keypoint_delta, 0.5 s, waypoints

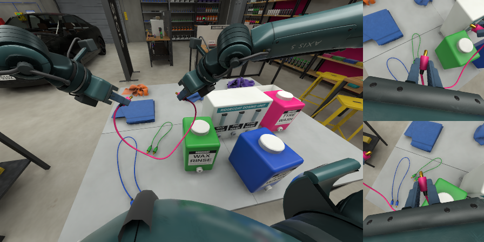R 6 213 369, -47 77 44, 69 0 72, 17. L -187 210 331, 32 77 55, 85 2 -52, 17. Base. Head -15 42. Camera 587, 0 67 74, 100 0 0

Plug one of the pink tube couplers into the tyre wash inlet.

R500500500512500512489500488 L500500500485499509514499491 B497451483
